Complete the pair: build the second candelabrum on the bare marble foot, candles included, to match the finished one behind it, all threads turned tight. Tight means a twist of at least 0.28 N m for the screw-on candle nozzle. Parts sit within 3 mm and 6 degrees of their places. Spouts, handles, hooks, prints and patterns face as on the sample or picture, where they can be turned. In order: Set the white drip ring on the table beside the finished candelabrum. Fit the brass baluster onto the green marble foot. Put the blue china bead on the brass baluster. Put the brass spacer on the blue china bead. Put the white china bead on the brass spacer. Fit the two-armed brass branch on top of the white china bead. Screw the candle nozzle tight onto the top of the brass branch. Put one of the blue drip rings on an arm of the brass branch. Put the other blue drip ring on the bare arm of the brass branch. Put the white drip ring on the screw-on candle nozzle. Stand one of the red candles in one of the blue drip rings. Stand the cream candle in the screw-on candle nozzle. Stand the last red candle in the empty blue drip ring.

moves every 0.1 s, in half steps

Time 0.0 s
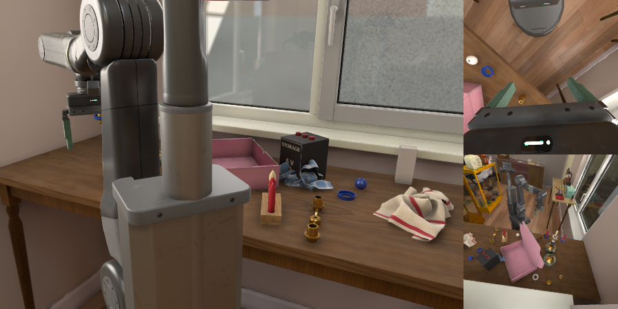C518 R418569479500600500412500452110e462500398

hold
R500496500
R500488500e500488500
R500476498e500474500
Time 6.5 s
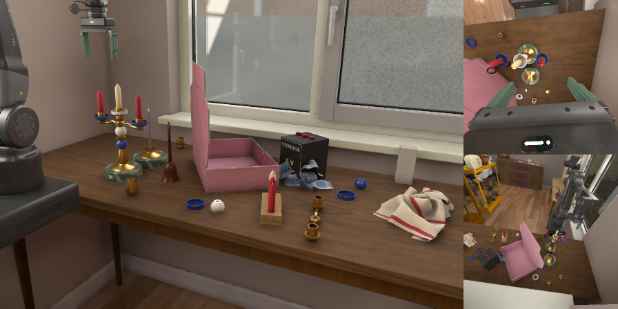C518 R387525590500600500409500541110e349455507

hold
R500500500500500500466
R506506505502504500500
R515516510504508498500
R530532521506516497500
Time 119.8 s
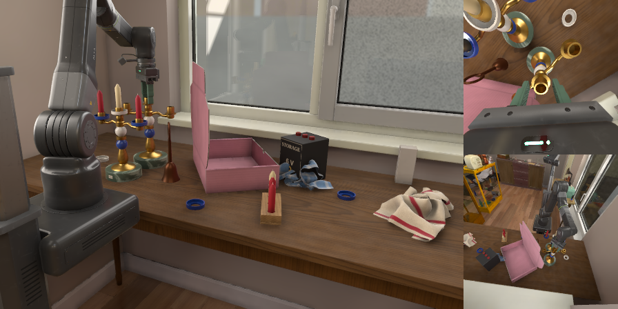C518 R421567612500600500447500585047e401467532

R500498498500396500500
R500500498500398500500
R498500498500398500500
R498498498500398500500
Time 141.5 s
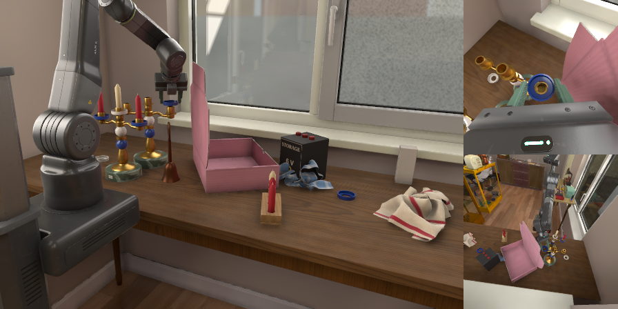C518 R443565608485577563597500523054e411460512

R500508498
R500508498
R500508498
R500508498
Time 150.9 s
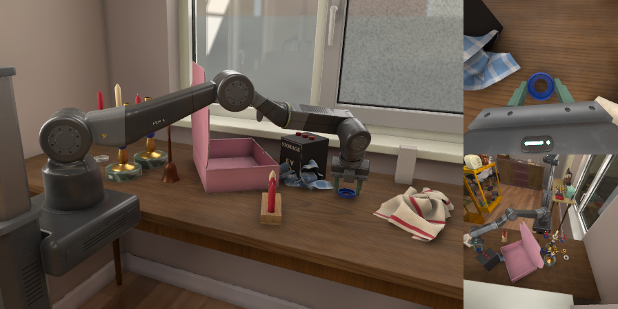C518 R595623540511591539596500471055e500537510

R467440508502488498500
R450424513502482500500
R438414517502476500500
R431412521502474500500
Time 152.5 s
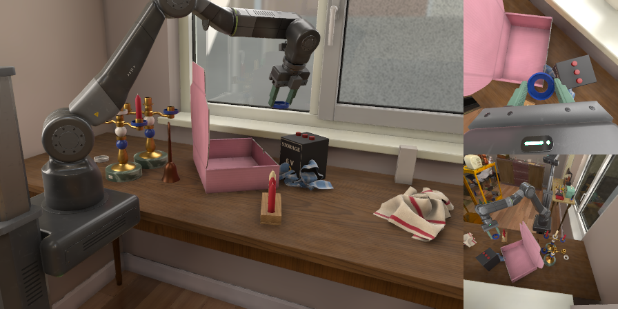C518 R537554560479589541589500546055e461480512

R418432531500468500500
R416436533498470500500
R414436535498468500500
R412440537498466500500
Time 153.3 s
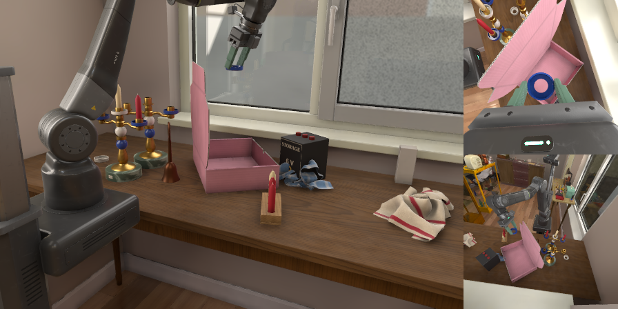C518 R499528576465591524556500583055e438468515

R405456538498466500500
R403464538500466500500
R401472538500468498500
R397482537500468498500
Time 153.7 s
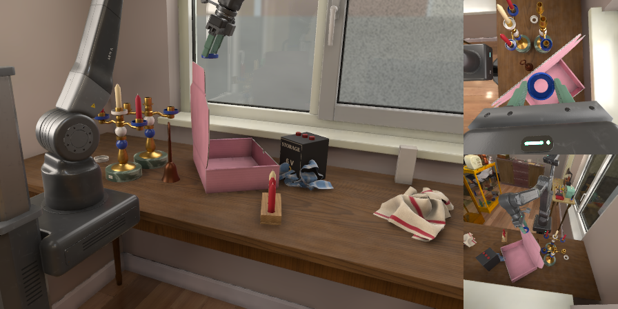C518 R477520584462592513533500594055e428465517

R397496539500468500500
R401512538500470500500
R405528538500472500500
R408538536500474500500
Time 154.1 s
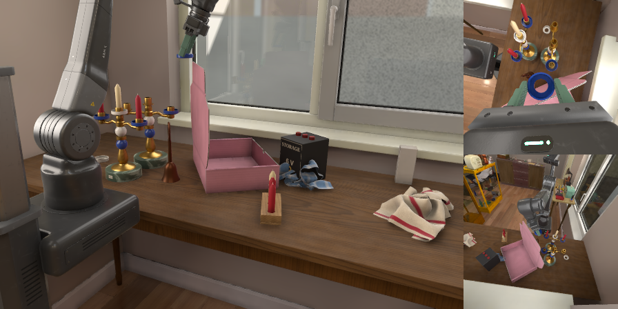C518 R455523593461592504510500600055e419463519

R410546536500474502500
R412550537502474502500
R414554537502476500500
R416556535500476500500
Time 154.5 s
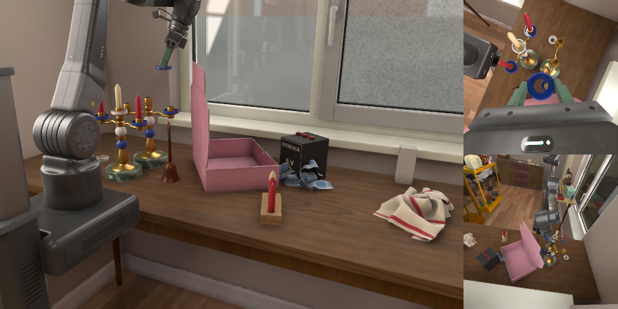C518 R438533601460592497492500600055e413464524

R418558533500476500500
R420560534502476500500
R420560534502476502500
R422560534500478502500
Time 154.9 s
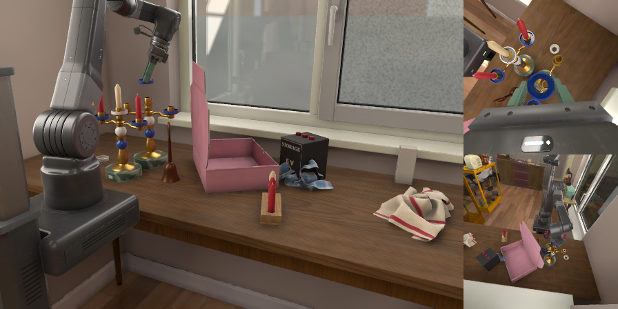C518 R417548610461591488471500596055e408468533

R424562534500478500500
R428560530502478500500
R437552527502482500500
R456536519500488500500
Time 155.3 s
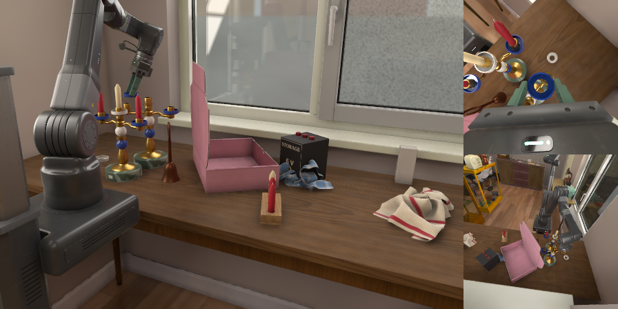C518 R403560616463591483457500590055e402473543

R473522509500492500500
R488510501
hold
hold
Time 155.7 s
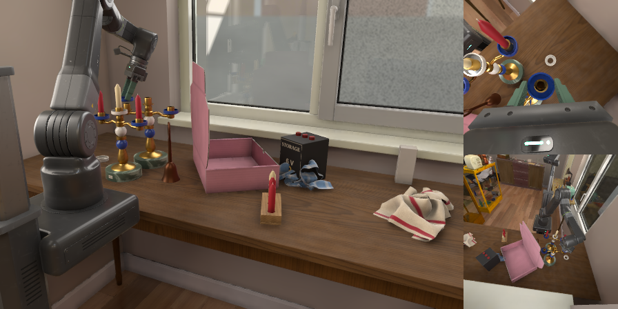C518 R397565619465591481452500588055e400475546

hold
hold
R502498498
R504498496
hold
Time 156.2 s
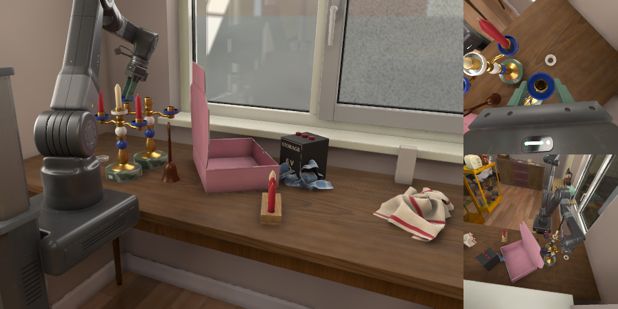C518 R398565619464591481453500588055e401475546

hold
hold
R500502496
R500506496
R500508496
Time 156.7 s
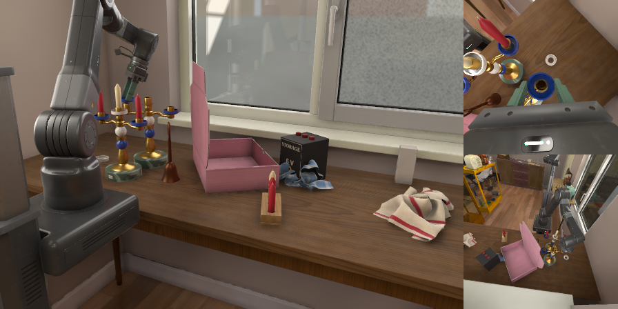C518 R398565618464591481453500588055e401475546

R500508498
R500508498
R500508496
R500508496
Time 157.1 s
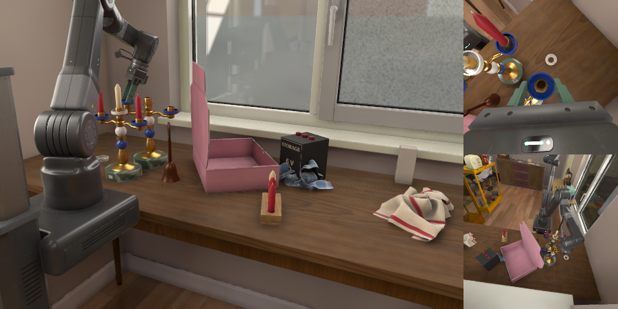C518 R398568618464591481453500588055e401475546

R500508498
R500514498
R500518498
R500518498
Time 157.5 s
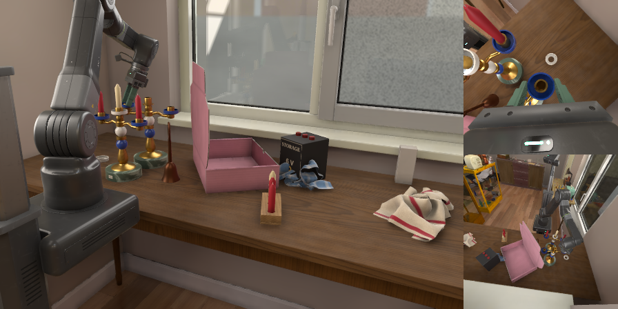C518 R398571618464591481453500588055e401476548

R500514496500500500519
R500508496
R500502498
R500500498
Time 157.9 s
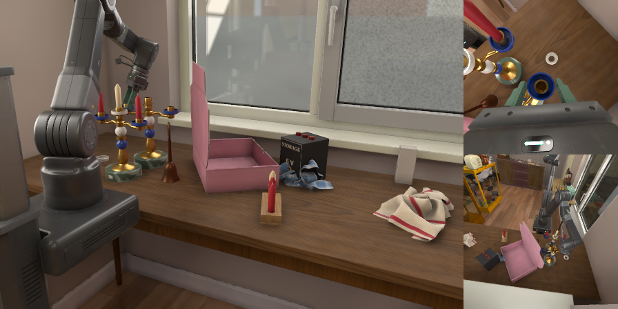C518 R398573618464591481453500588072e401477548

hold
hold
hold
hold
R500484498
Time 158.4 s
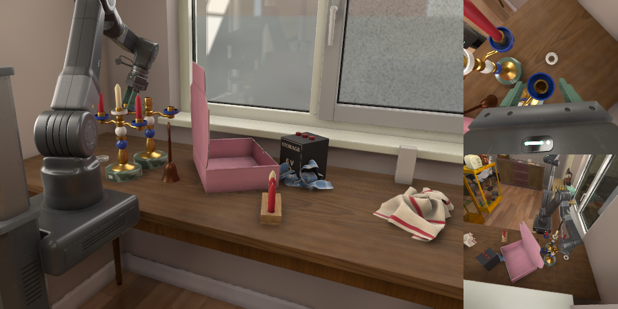C518 R398573618464591480453500588074e401477548

R498472498500498500503
R490466497500494500500
R480468496502490500500
R462480496502480498500
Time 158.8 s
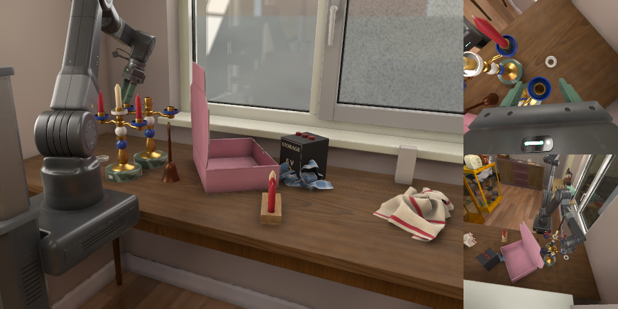C518 R395567618466592479447500585077e399475546

R446494496502472496500
R436500497502466496500
R434502495502464498500
R440510494502464498500
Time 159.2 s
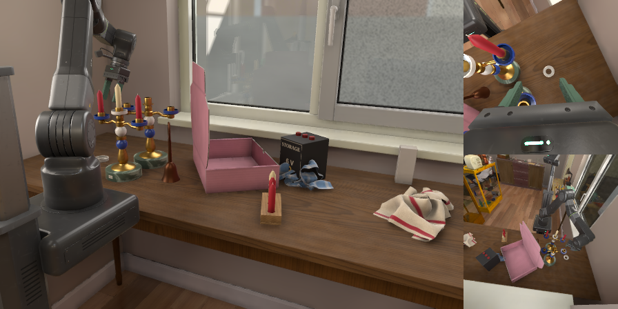C518 R380567618475593473427500568077e391476547

R452518495504464496500
R464532498504464498500
R474544497504464498500
R484556496504466498500
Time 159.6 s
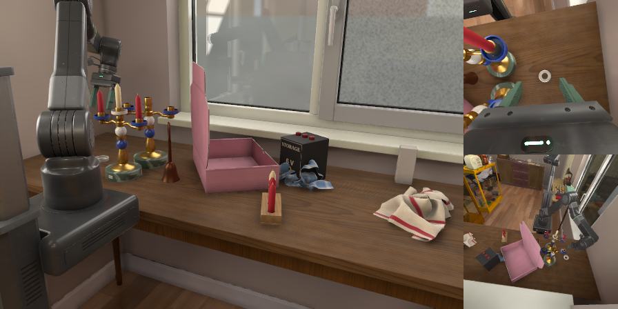C518 R373576618485594470411500545077e384480550

R492564495504466498500
R496566498504464498500
R496568498504464498500
R496568498504464498500
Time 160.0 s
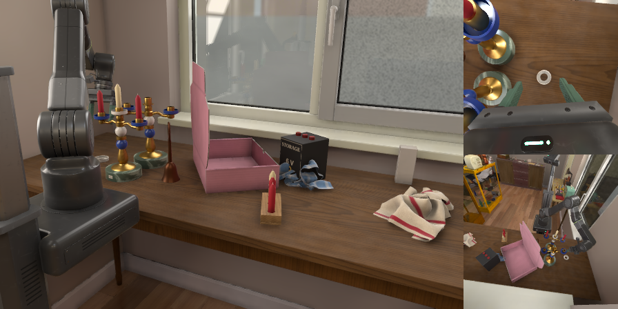C518 R371591617494595469402500519077e380485556

R496568498504464498500
R496566498506464501500
R494566497506464501500
R496562498504468500500
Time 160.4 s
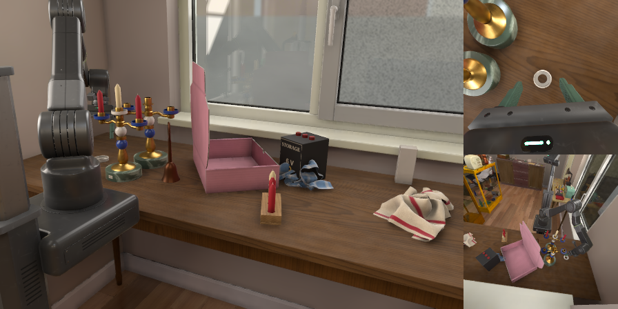C518 R370606618502596472400500491077e375491561

R496554498504472500500
R498538498504478500500
R498522498504486500500
R500510498
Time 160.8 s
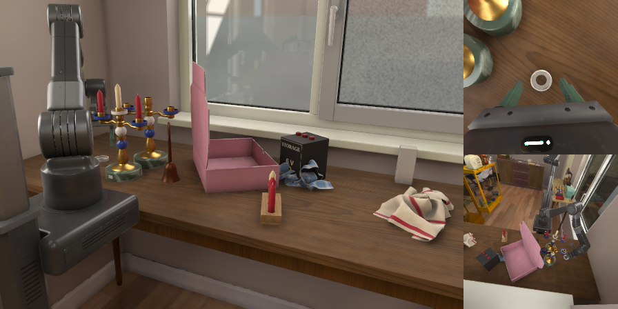C518 R369614618506597475403500477077e372496563

hold
hold
hold
R500510496
R500524496
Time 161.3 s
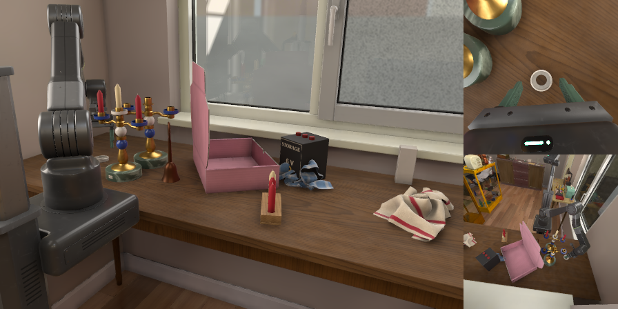C518 R369616617506597475403500477077e372496564

R500536496
R500542496
R500536496
R500524498500500500500
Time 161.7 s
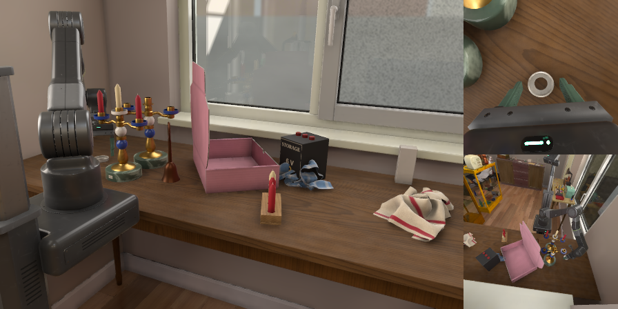C518 R369624617506597475403500477077e371501567

R502510498
R502502498
hold
R500498498500500500460
R500500498500500500460
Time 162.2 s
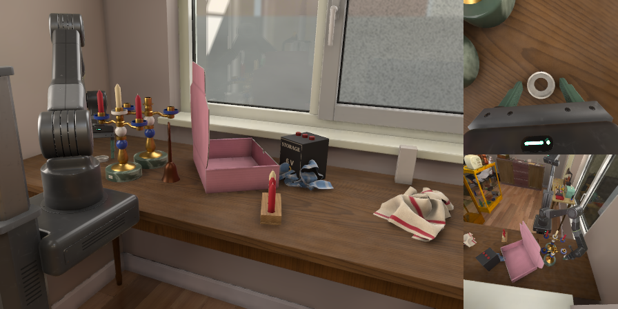C518 R369626617506597475403500477077e370502568

R500500498500500500460
hold
R500498496500500500460
R502498496500500500490
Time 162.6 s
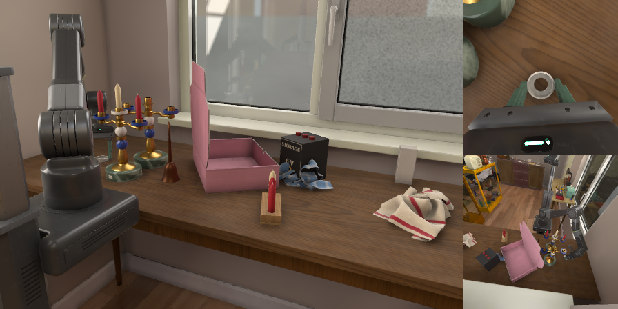C518 R369626617506596474403500477056e370502568

R502498498500500500490
R500498498500500500490
R500498498
hold
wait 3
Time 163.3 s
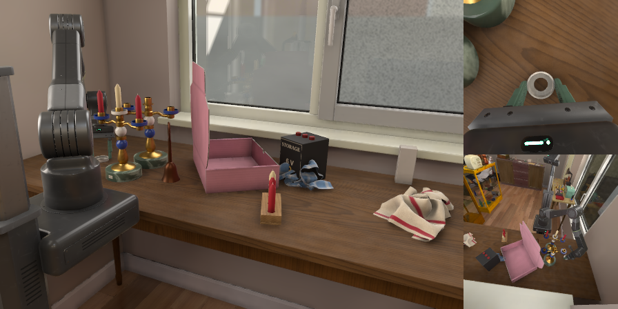C518 R369626617506596474403500477056e370502568

R500486498
R502470498
R504444496
R506422497
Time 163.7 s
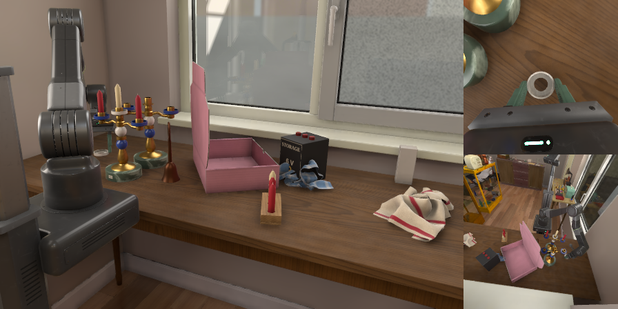C518 R370620617506597474403500477056e371498565

R511406495
R513398495
R514396498
R514396498
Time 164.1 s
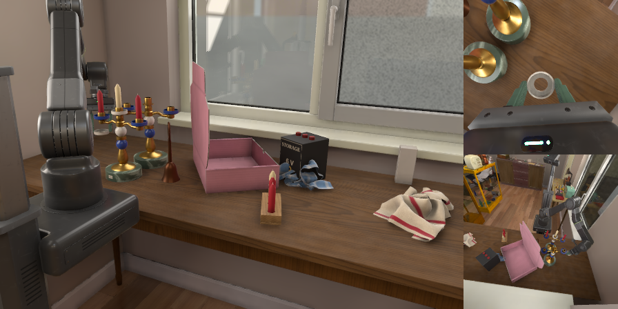C518 R373595617506597475403500477056e375487557

R512396497
R515394496
R519396494
R527400495
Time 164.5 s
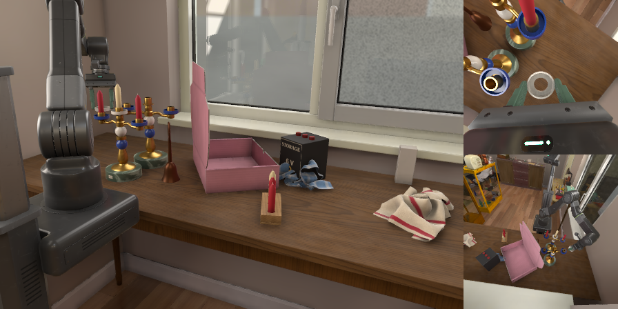C518 R375575617506597475403500477056e380479548

R547412493
R568428489
R586452489
R596474486
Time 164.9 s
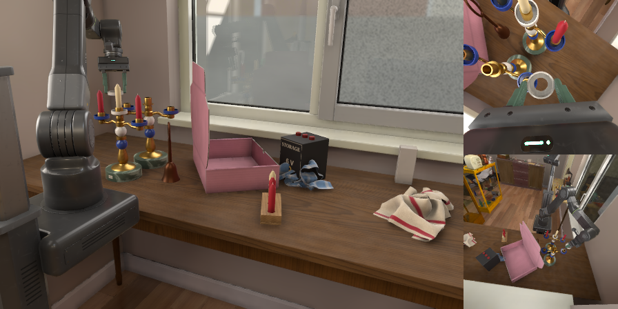C518 R392558615506597474403500477056e387473542

R602490485
R604496485
R596498486
R584498489
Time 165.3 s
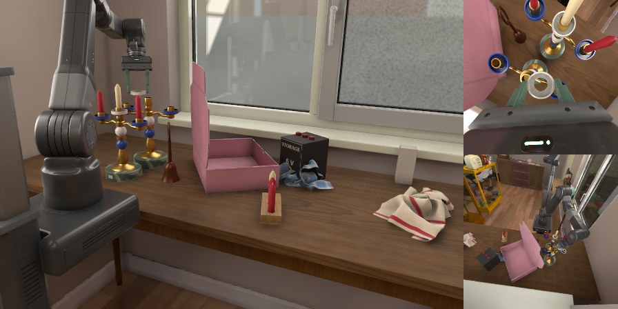C518 R414558613506596474403499477056e396472541

R559498490
R535500494
R515500496
hold
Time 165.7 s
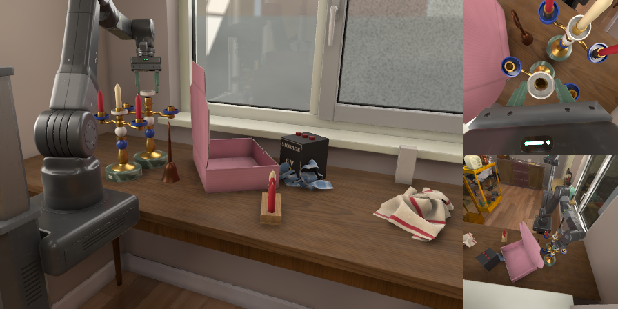C518 R421558612506596474403500477056e400472541

R500498498
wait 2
R500502498
R500506498502500500500
R500508498
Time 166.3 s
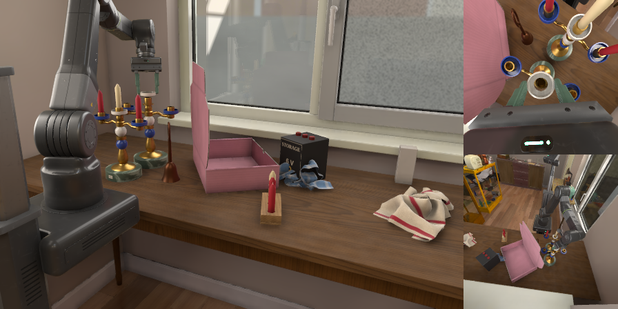C518 R421559612506597475403500477056e400472541

R498506498
R498508498
R500508496
R500508496
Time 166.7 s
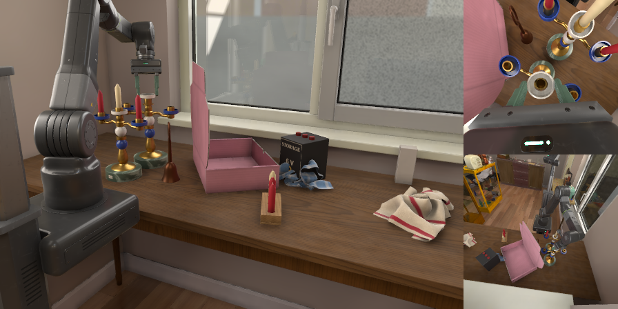C518 R421560612506597475403500477056e400472542

R500508498
R500514498
R500518498
R500518498
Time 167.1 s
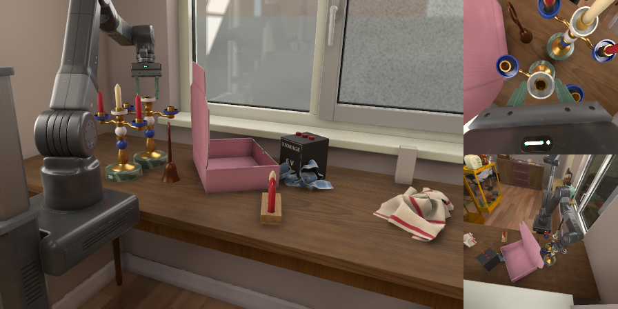C518 R421564612506597475403500477056e400473543

R500516496500500500517
hold
R500502498
hold
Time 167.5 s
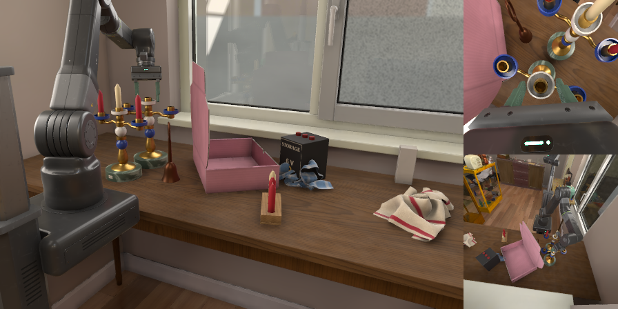C518 R421566612506597475403500477072e400473543

hold
hold
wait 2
R502486498
R502474496500500500463
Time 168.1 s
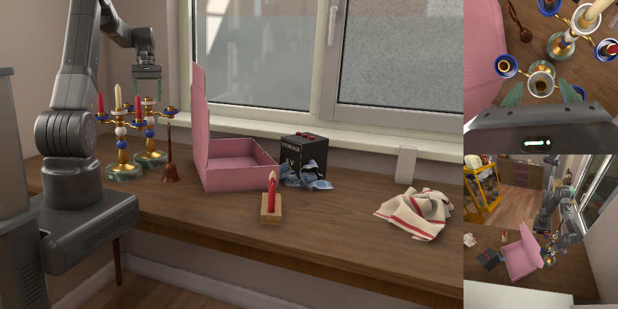C518 R421565612506597475403500477073e400473543

R506470483
R514470467502500500500
R526472443504500500500
R537478421506500501500
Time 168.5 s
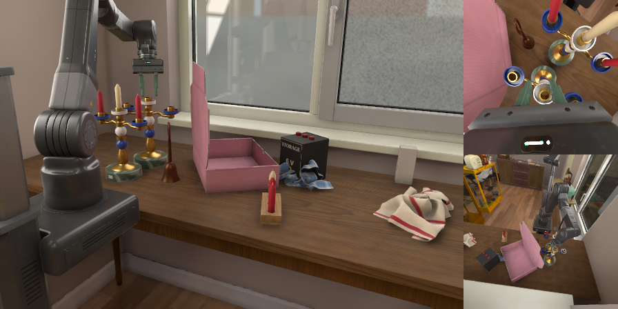C518 R425559603506597477403500477036e401469535

R540482410506500503500
R542486406506498503500
R542492406506498501500
R540494406504500500500
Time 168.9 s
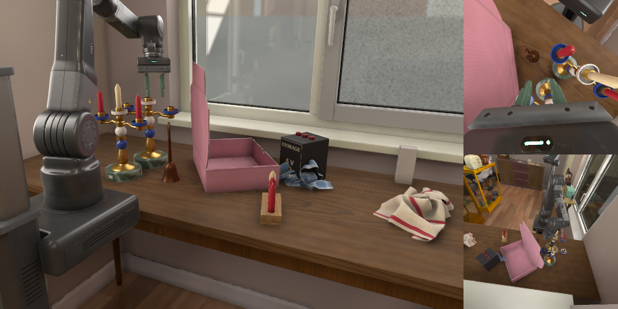C518 R435557583504598482403500476036e403461517

R541496404504500500500
R541498404504500500500
R541500404504502500500
R540502406504502500500
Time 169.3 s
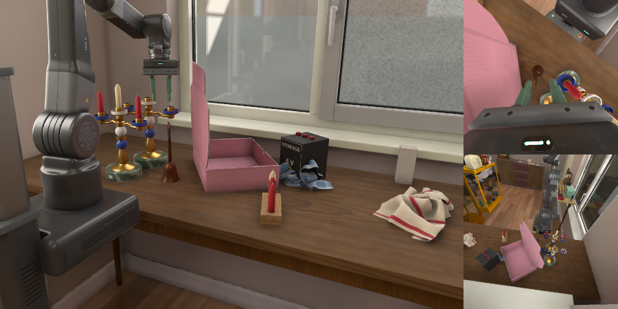C518 R444557562503599485403500477036e403457500

R540504406504500500500
R540506406504500500500
R544508408504502500500
R548510411504502500500
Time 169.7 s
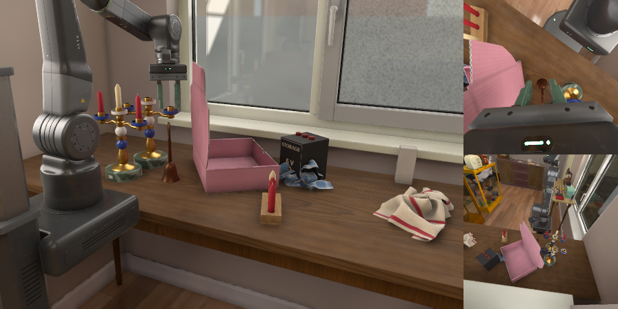C518 R454558541502599489403499478036e400455487

R553512415504500500500
R557514418506500501500
R563518422506500501500
R568520427506500501500
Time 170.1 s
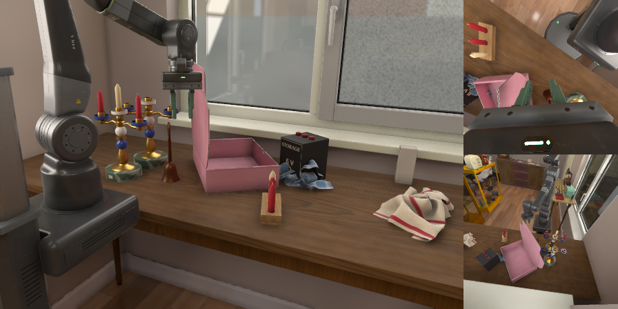C518 R467562523501600495403499478036e399455484

R575524436506500501500
R580528444504500498500
R587536457504500498500
R590540468
